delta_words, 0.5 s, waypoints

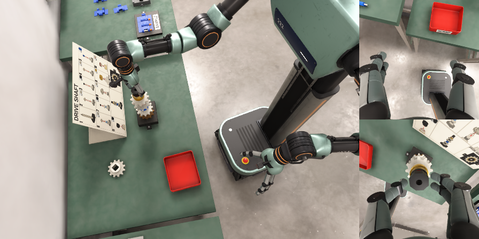R -247 892 524, 0 100 0, -67 0 75, 47, tips 0 -33 146, 12 31 147, -12 32 146. L 204 952 182, -47 87 -17, -34 0 94, 126, tips 0 75 145, 12 -74 147, -12 -74 147. Base. Camera 1155, -7 92 39, 100 7 0

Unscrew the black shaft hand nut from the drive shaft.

R right 0 cw 65 close 9t500505500i500495500m500496500 L right 0 B500500500
